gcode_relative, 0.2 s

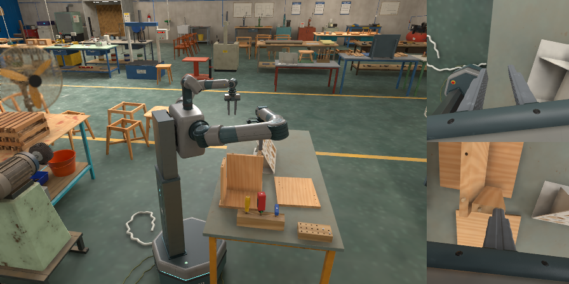R 482 -192 320, 2 0 -100, 51 86 1, 0. L 555 420 347, 0 0 -100, 96 -26 0, 42. Base. Camera -446 -1708 1220, 33 84 -44, 93 -37 -1

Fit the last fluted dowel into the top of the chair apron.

T1 G91 G1 X-0.1 Y-0.4 Z5.5
T2 G91 G1 X0.4 Y0.2 Z-0.3
